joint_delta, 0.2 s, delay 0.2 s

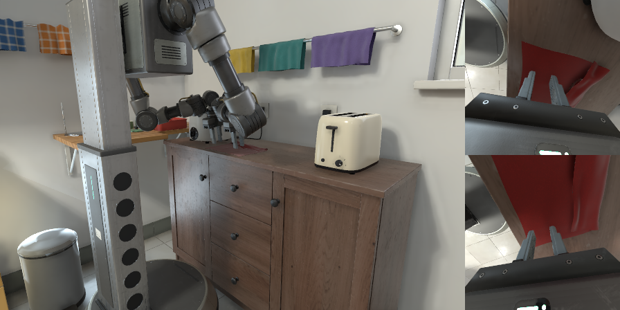R joints 25 15 -67 107 65 -112 -81, 428 -111 841, 16 -1 -99, 98 -10 16, 30. L joints 13 0 -41 103 12 -106 119, 440 46 842, 16 -1 -99, 99 -3 16, 30. Torso joints 833. Base. Camera -480 -952 1080, 70 68 -23, 70 -72 -1

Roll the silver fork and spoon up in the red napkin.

R442457611457419474468500 L490468540453505462461500
